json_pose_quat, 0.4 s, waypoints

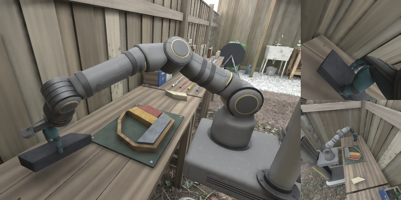R 532 350 934, 0 0 -100, 97 -24 0, 54, tips 13 6 105, 17 72 106, 3 73 106. Base. Camera 116 556 1260, 40 -81 -42, -89 -45 3
{"arm": {"position": [0.532, 0.350, 0.934], "rotation": [0.001, -0.786, -0.618, -0.001], "gripper": 0.054, "thumb": [0.013, 0.006, 0.105], "index": [0.017, 0.072, 0.106], "middle": [0.003, 0.073, 0.106]}, "base": [0.000, 0.000, 0.000]}

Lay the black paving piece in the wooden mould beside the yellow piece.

{"arm": {"position": [0.535, 0.274, 0.946], "rotation": [0.000, -0.622, -0.783, 0.000], "gripper": 0.040, "thumb": [0.015, 0.040, 0.098], "index": [0.017, 0.050, 0.103], "middle": [0.003, 0.059, 0.103]}}
